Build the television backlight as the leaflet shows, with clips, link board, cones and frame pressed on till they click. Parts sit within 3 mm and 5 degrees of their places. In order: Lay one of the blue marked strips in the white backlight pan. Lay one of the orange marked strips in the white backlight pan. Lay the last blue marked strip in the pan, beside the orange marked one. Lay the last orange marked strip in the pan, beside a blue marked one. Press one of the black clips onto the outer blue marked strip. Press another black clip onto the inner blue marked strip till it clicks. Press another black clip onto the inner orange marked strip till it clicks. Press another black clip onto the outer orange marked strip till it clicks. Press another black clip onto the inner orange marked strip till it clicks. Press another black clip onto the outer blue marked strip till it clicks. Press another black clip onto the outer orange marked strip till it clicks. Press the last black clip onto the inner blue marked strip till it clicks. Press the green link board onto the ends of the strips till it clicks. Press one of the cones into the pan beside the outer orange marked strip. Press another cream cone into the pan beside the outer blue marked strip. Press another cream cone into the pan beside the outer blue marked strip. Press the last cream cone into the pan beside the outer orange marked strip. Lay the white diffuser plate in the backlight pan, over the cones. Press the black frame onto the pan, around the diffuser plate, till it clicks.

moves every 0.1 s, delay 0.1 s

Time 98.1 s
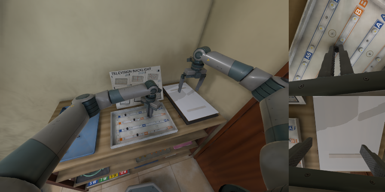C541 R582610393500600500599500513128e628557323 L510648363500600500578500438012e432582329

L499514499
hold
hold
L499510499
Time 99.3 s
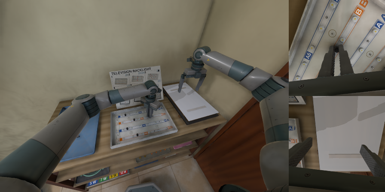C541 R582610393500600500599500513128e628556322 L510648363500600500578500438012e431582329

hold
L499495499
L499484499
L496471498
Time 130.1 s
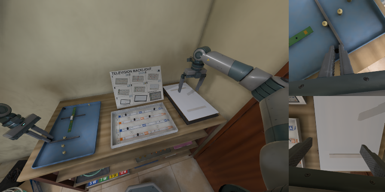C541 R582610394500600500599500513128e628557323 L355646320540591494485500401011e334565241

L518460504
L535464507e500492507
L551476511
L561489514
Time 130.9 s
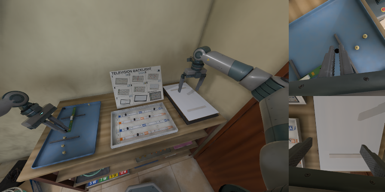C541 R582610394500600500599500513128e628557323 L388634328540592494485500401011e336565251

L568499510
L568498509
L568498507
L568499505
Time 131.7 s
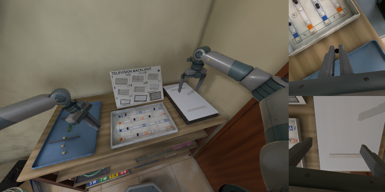C541 R582610394500600500599500513128e628557323 L436634332540592494485500401011e347571278

L568499501
L568499501
L568499501
L567499501e543508546
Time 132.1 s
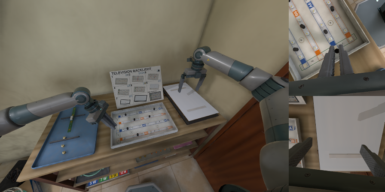C541 R582610394500600500599500513128e628557323 L460634333540592494485500401011e360576294

L567499500e547507545
L567499500e550506543
L568499501
L568499501
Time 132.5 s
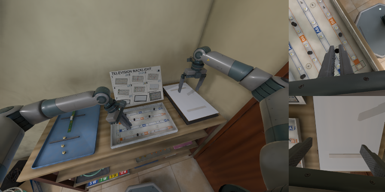C541 R582610394500600500599500513128e628557323 L484634333540592494485500401011e377578310

L567499501
L566499501
L563502501
L557506500
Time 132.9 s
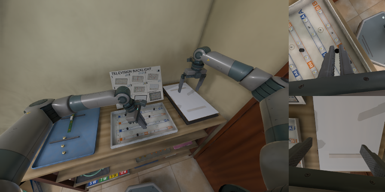C541 R582611393500600500599500513128e628557323 L507634334540592494485500401011e398581321

L541514500
L524519499
L510516499
hold
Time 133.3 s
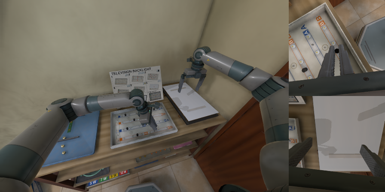C541 R582611393500600500599500513128e627557323 L518639334540592494485500401011e407584324

hold
hold
hold
hold
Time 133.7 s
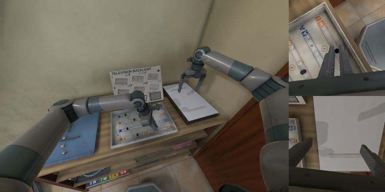C541 R582610393500600500599500513128e628557323 L519641334540591494485500401011e408585324

hold
L497499499
hold
hold
hold
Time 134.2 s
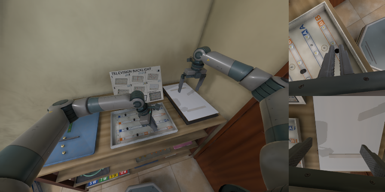C541 R582610393500600500599500513128e628557323 L518641334540591494485500401011e408585323

hold
L499505499
L499511500
L499515499
L499514499
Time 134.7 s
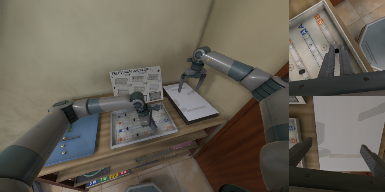C541 R582610393500600500599500513128e628557323 L518643334540592494485500401011e408586323

L500513499e501505499
L500512498
L501511498
L501513498
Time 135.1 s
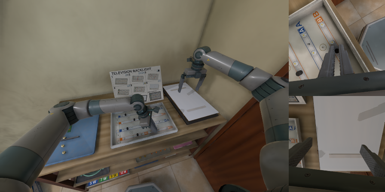C541 R582610394500600500599500513128e628557323 L519646334541591494485501401011e408588323

L502514498
L502512498
L501509498
L500505498
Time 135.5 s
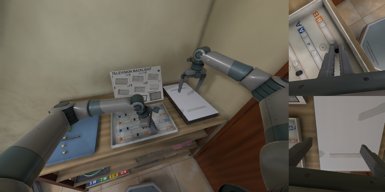C541 R582610394500600500599500513128e628557324 L519647335541591494485501401011e408588323

L500501498
L499497498
hold
L499496498
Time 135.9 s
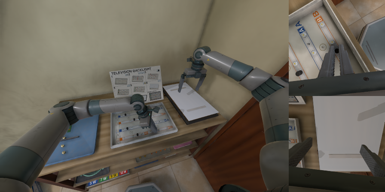C541 R582610394500600500599500513128e628556323 L518646334540591494485500401011e408588323

hold
hold
hold
L499496499500500500511
hold
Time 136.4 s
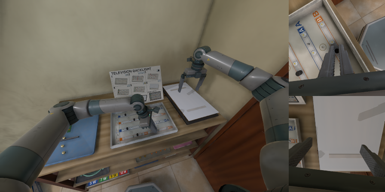C541 R582610393500600500599500513128e628556322 L518646334540592494485500401011e408588322

hold
hold
L499493499
L499479499
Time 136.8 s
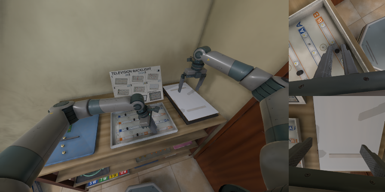C541 R582610393500600500599500513128e628556323 L518646334540591494485500401022e408587323

L489468502
L472466506500499502497
L455474511500497503500
L443485514500496504500
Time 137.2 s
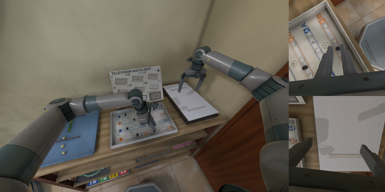C541 R582610393500600500599500513128e627556323 L513636335539592495486500401019e401580323

L438494516500496504500
L435499517500496504500
L435500516500496504500
L435500516501496505500e460488478
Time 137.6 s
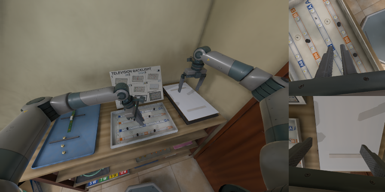C541 R582610393500600500599500513128e628556323 L494633341535593496491500400019e389577318

L435499516501496505500e462488477
L435499516500496505500e465488477
L435500516500496504500e467490476
L436500517500496504500
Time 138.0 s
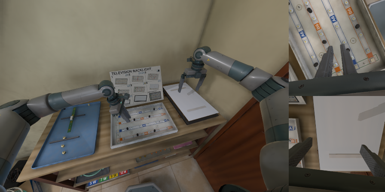C541 R582610393500600500599500513128e628557323 L469634348530595499496500400019e372572308

L435500517500496505500
L435499516500496505500
L435499516500496505500
L436499516500496505500
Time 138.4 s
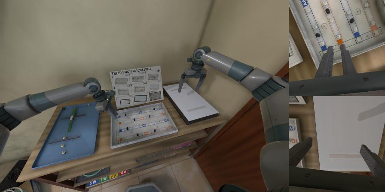C541 R582610393500600500599500513128e628557323 L446634354525597500501500400019e362570299

L436500516500496505500
L436500516500496505500e484491483
L435500516500496505500
L435499516500496505500
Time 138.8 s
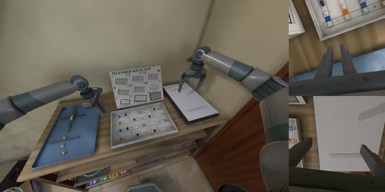C541 R582610393500600500599500513128e628557323 L424634361520598501506499400019e356567293

L436499516500496505500
L436499517500496505500
L436499516500496505500
L435499516500495505500e497493497
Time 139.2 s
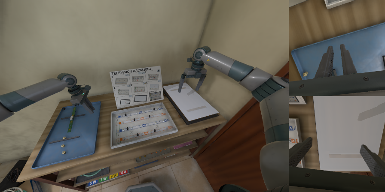C541 R582610393500600500599500513128e628557323 L401634367514599501511499401019e353565289

L435499516500495505500
L436499516500496505500
L436499516500496505500
L436499516500496505500
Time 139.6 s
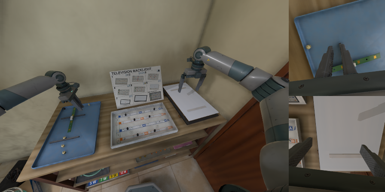C541 R582610393500600500599500513128e628557323 L378634373510600501516499401019e353563289

L436499516500496505500
L437499516500496505500
L438500515500496505500
L441501515500496505500
